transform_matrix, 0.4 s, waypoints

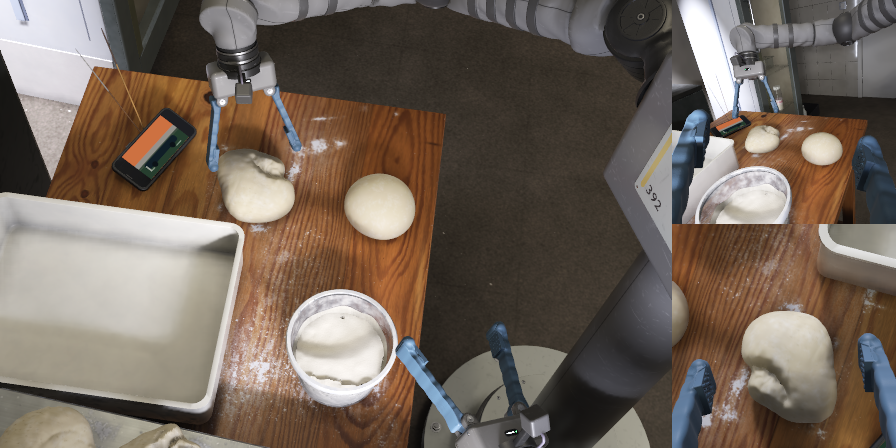R 553 -421 121, -1 41 -91, 100 2 0, 124. L 414 42 289, 5 -100 -7, -95 -2 -32, 124. Camera 743 411 1328, -20 -47 -86, -95 30 5
right matrix: -0.014 1.000 -0.010 0.553 0.914 0.017 0.406 -0.421 0.406 -0.004 -0.914 0.121; gripper: 0.124
left matrix: -0.317 -0.947 0.047 0.414 -0.081 -0.022 -0.996 0.042 0.945 -0.319 -0.070 0.289; gripper: 0.124

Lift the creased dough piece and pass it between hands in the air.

right matrix: -0.010 1.000 -0.008 0.552 0.914 0.012 0.406 -0.426 0.406 -0.003 -0.914 0.082
left matrix: -0.316 -0.948 0.047 0.413 -0.081 -0.022 -0.996 0.042 0.945 -0.319 -0.070 0.289
